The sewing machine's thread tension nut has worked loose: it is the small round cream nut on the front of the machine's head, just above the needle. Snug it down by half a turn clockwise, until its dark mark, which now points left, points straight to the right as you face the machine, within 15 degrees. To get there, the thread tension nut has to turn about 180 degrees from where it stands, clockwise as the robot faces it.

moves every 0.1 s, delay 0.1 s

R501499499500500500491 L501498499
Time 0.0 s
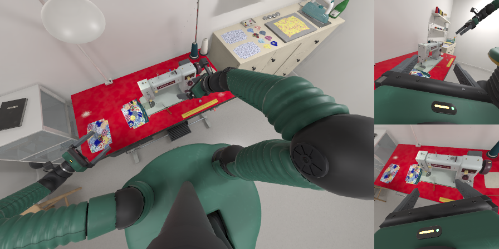C569 R498630348447573543562498578110e545537254 L392652289563507577577509436110e382580212

R501501500
R499504502500499501489
R496511504500497502500
R492519507499496503491
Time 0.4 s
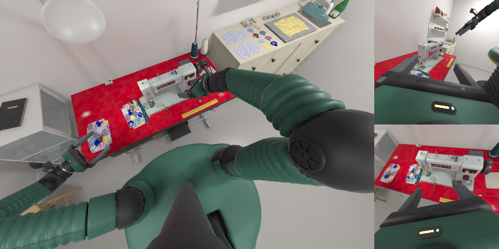C569 R497632349446573543561499579092e545537256 L392652289563507577577509437110e382580212

R486528510499495505500
R481535512500494507491
R476541514502495508500
R471545515503497509491
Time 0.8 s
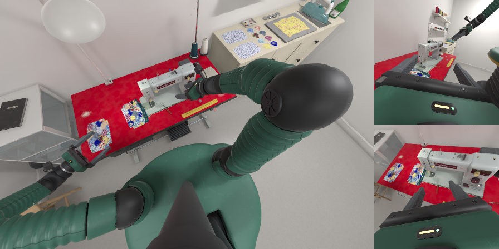C569 R490645353438569537554504584074e540538274 L392652289563507577577509437110e382580212

R468546515504499510500
R466545514506501510491
R465543513507503510500
R464542512508505510500
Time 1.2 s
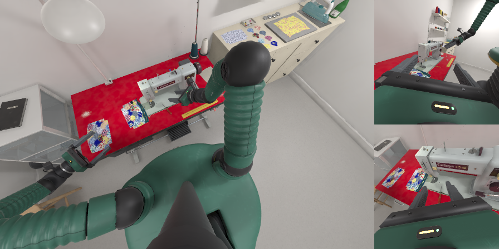C569 R475665359429558539553507585056e530550302 L392652288563507577577509437110e382580212

R462540512509506510500
R461538511510507510500e459560532
R463535509510508509500
R465532507510509508500
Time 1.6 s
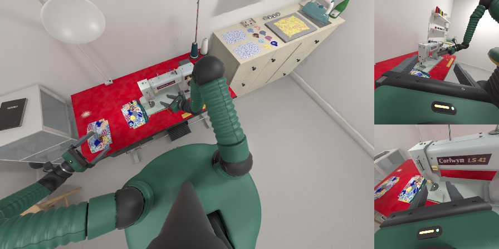C569 R459683365426542552558504581056e516573319 L392652288563507577577509437110e382580211

R470526506509508507500e480553513
R476521503508506506500e504547519
R485513503506505505500e520537521
R491506503503504503500e517526514 L503498500
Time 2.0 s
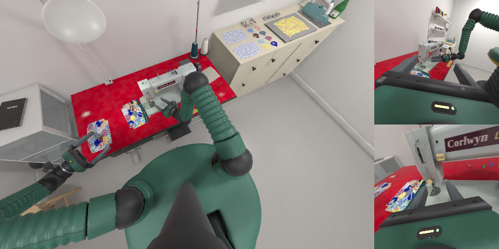C569 R447694367428529563566500575056e509596327 L393652288563507577577509437110e383580212

R495502501502502502500e507513506
Re502506502
hold
R501498500
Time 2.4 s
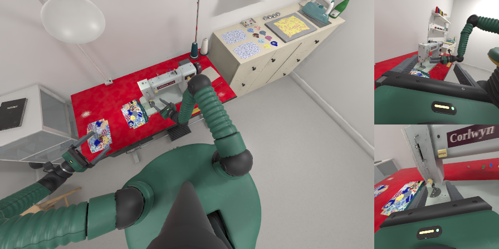C569 R445696368429526566568500573056e513603330 L393652288563507577577509437110e382580212

hold
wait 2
R502497499
hold
hold
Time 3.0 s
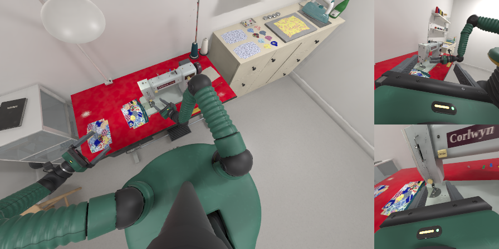C569 R445696368429526566568500573056e513603330 L393652288563507577577509437110e382580212

hold
R498498505
R494498511
R492498514
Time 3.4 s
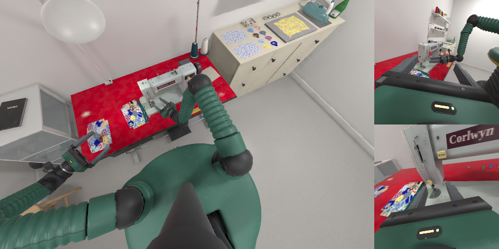C569 R444695370429526566568500573056e513602331 L392652288563507577577509437110e382580212

R493498513
R495498510
R497498508
R498499506
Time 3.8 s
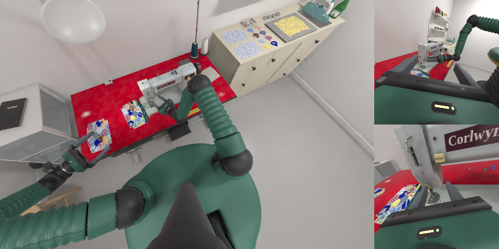C569 R441695375429526566568500573056e513603330 L393652288563507577577509437110e382580211

R500501504
R500502505
R500504505
R501506505
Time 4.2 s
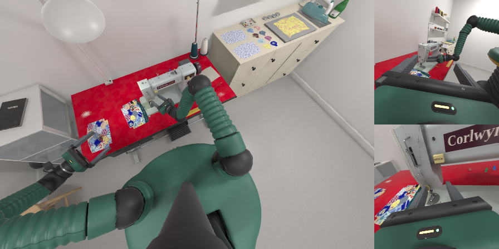C569 R440695376428525565567500574056e512604332 L392652289563507577577509437110e382580212

R501508505
R500509505
R500509505
R500507505
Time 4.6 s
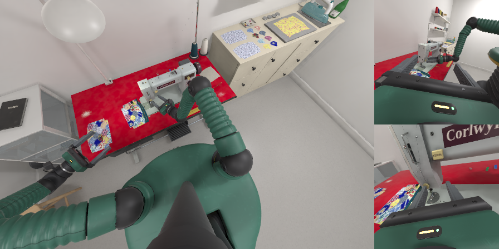C569 R440697376428524565567501574056e513606332 L392652289563507577577509437110e382580213

R500507505
R500506505
R501506504
R502503499
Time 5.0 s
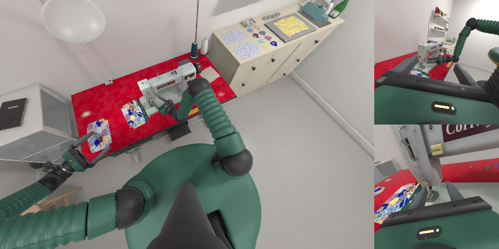C569 R440699376428525565567501574056e512608332 L392652289563507577577509437110e382580213

R504498495
R503489494
R502482497
R500486502
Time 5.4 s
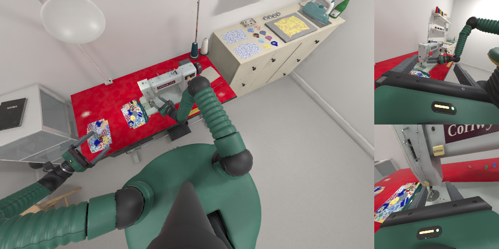C569 R441697374429526566568500573056e513606331 L393652288563507577577509436110e382580211

R499494505
R498499506
R499501505
R500503505
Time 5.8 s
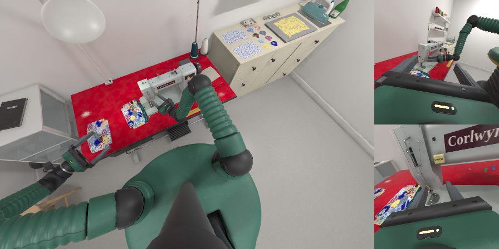C569 R440695376429526565568500574056e513603331 L392652288563507577577509437110e382580212

R500504505
R501506505
R501508505
R501510505
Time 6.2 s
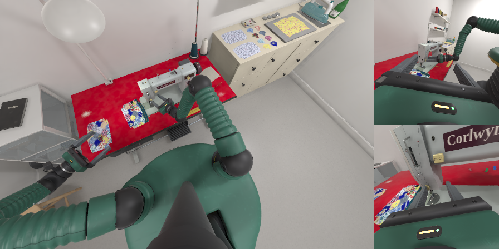C569 R440696377428524565567501574057e513605332 L392652289563507577577509437110e382580213

R500510505
R500509505
R500508505
R500507505
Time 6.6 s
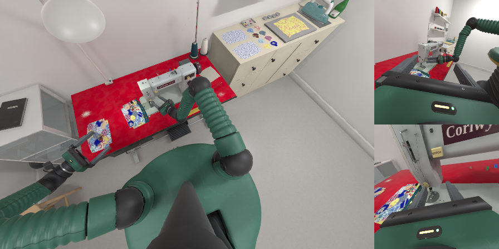C569 R440698377428524565567501574056e513608332 L392652289563507577577509437110e382580213

R501507504
R502503499
R503498495
R503489494
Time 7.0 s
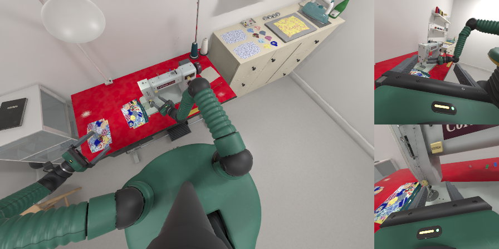C569 R441700375429526565568500574056e513608331 L392652289563507577577509437110e382580212

R502482497
R501486502
R499494505
R498499506
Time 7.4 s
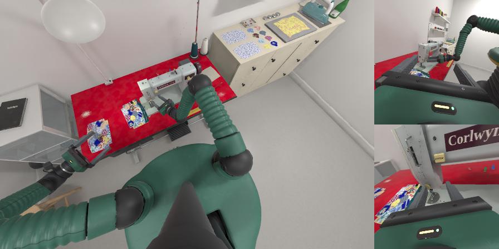C569 R441695375429526566568500573056e513603331 L392652288563507577577509437110e382580212

R499501505
R500503505
R500504505
R501506505
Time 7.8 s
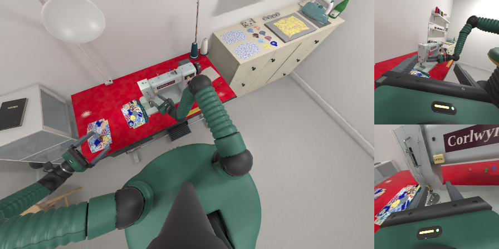C569 R440695377428525565567500574056e513604332 L392652289563507577577509437110e382580213

R501508505
R501510505
R500510505
R500509505
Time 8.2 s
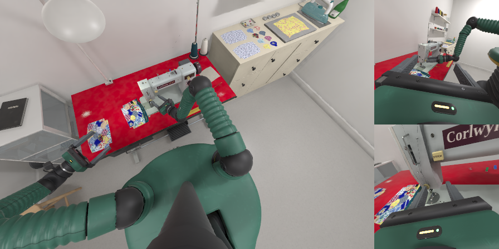C569 R440697377428524565567501574056e513606333 L392652289563507577577509437110e382580213

R500508505
R500508505
R500507505
hold
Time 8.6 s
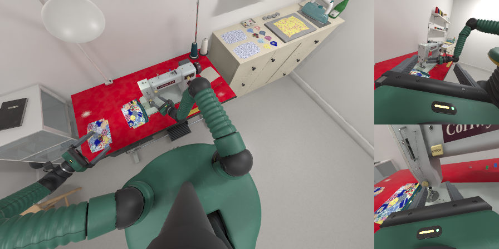C569 R440699377428525565567501574056e513608333 L392652289563507577577509437110e382580213

hold
hold
R501502505
R501502504
R502500499e496497498
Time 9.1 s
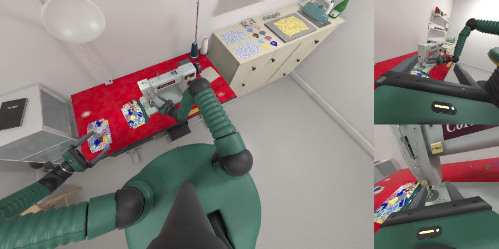C569 R440700376428525565567500574056e513608332 L392652289563507577577509437110e382580213

R504496494e495492497
R504489494
R503483497
R500486502
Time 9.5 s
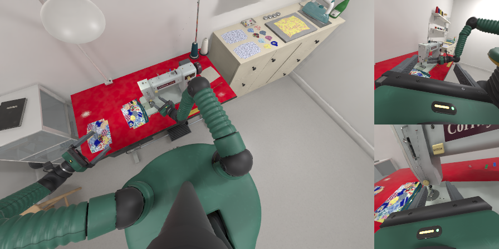C569 R441698374429526566568500573056e513605330 L393652288563507577577509436110e383580211

R498494505
R498499506
R499501505
R500503504
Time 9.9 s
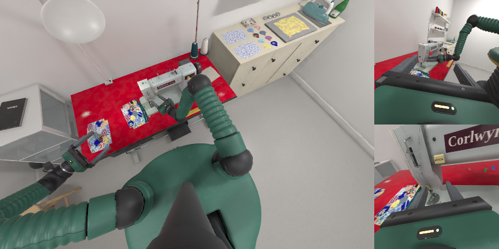C569 R440695376429526566568500573056e513603331 L392652288563507577577509437110e382580212

R501504504
R501506504
R501508504
R501509504
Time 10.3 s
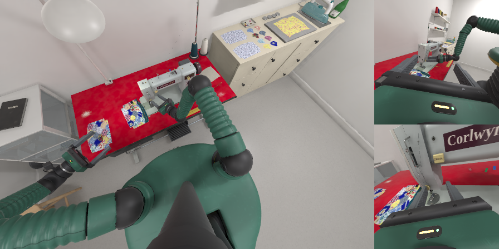C569 R440696376428525565567500574056e513604332 L392652289563507577577509437110e382580213

R501508504
R501507504
R501506504
R500506504
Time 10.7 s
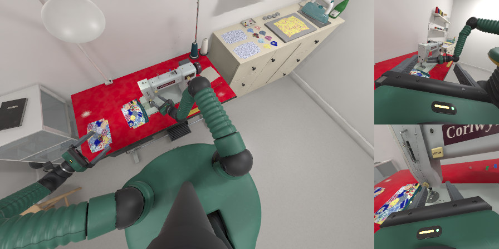C569 R440698376428525565567501574056e513607332 L392652289563507577577509437110e382580212

R501506503
R502503499
R504498494
R504489494
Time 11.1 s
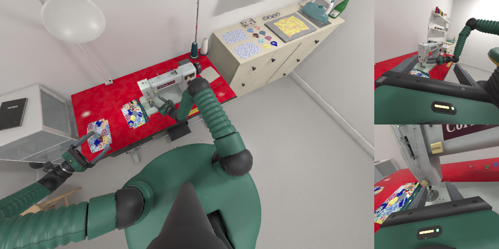C569 R440700376429525565568500574056e512608331 L392652289563507577577509437110e382580212

R502482497
R500486502
R498494505
R498499506
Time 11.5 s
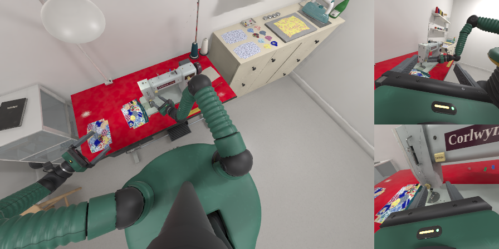C569 R441695375429526566568500573056e513603331 L392652288563507577577509437110e382580212

R499501505
R500502504
R501504504
R501506504
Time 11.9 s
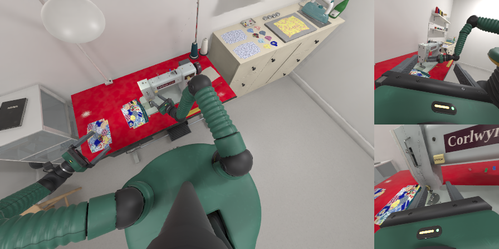C569 R440695376429525565568500574056e513604332 L392652289563507577577509437110e382580212

R501508504
R501509504
R501510504
R501508504
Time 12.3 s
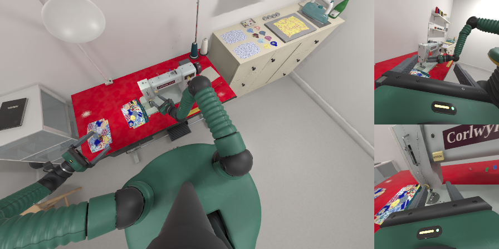C569 R440697377428524565567501574056e513606332 L392652289563507577577509437110e382580213

R501506504
R501506504
R501506504
R501505504
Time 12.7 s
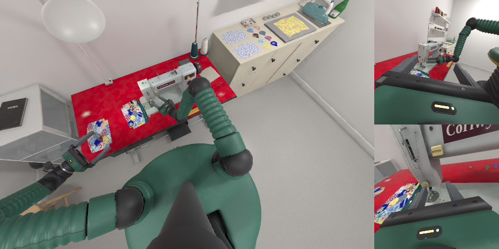C569 R440699376428525565567501574056e513608332 L392652289563507577577509437110e382580213

hold
hold
hold
hold
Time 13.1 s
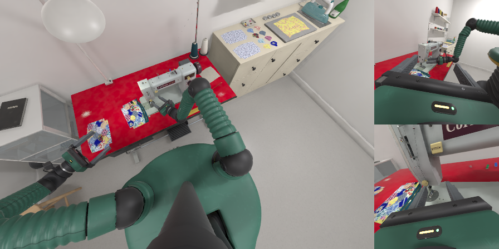C569 R440700376428525565567500574056e513608332 L392652289563507577577509437110e382580212

R502499499
R504496494
R504489494
R502482497
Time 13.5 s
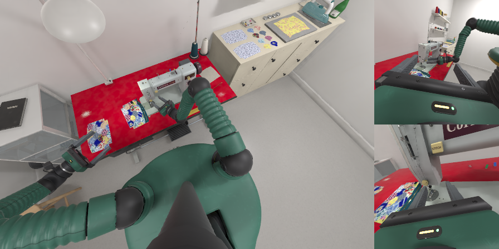C569 R441699375429526565568500574056e513607331 L393652288563507577577509437110e383580211

R500486502
R498494505
R498499506
R499501505
